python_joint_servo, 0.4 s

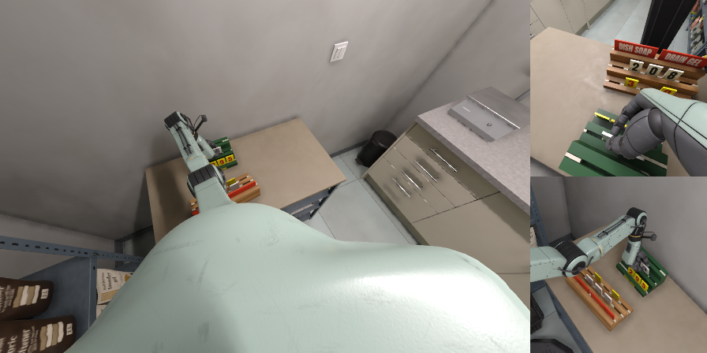R joints -13 47 46 -17 -103 -164, 732 47 127, 50 -32 -81, -87 -11 -49, 0, tips 24 36 150, 27 56 144, 7 43 87, -12 40 81. Torso joints 786. Camera 92 -21 889, 46 -15 -87, -31 -95 0
arm.servo_j([-0.234, 0.812, 0.798, -0.302, -1.806, -2.863])
arm.gripper.move(0.000)
arm.move_thumb(0.024, 0.036, 0.150)
arm.move_index(0.027, 0.056, 0.144)
arm.move_middle(0.007, 0.043, 0.087)
arm.move_ring(-0.012, 0.040, 0.081)
torso.move(0.786)

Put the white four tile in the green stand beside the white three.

arm.servo_j([-0.235, 0.838, 0.714, -0.299, -1.751, -2.840])
arm.move_thumb(0.025, 0.039, 0.150)
arm.move_index(0.026, 0.053, 0.142)
